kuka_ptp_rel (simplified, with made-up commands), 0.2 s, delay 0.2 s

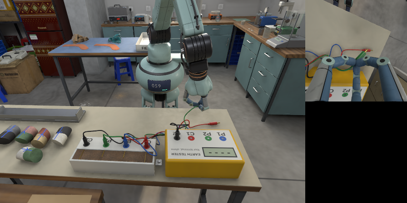R joints -14 32 89 12 59 -71, 478 170 109, -18 17 -97, 23 97 13, 1, tips 0 -9 133, 6 4 131, -8 6 134. Torso joints 281. Base. Camera 1052 30 516, -83 -6 -56, -6 100 -3

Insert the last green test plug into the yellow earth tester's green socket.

PTP_REL {A1 -5.39, A2 -0.19, A3 -1.14, A4 -18.59, A5 -1.80, A6 15.86}
GRIP(0.0)
SET_middle({middle_x 1.0, middle_y -1.0, middle_z 0.0})
